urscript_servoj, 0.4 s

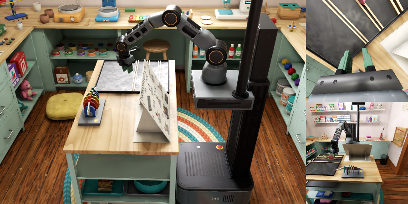R joints 10 46 82 -12 57 -57, 560 -118 931, -11 -16 -98, -80 60 -1, 30. Torso joints 536. Base. Camera 362 1639 1879, 2 -83 -56, -100 -2 -1
servoj([0.1821, 0.8111, 1.4351, -0.2076, 0.9936, -0.9925])
rq_move(174)
set_torso([0.536])
set_base([0.000, 0.000, 0.0000])

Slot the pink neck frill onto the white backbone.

servoj([0.2432, 0.7188, 1.6423, -0.4313, 0.8747, -1.1507])
set_base([0.000, 0.000, -0.0001])
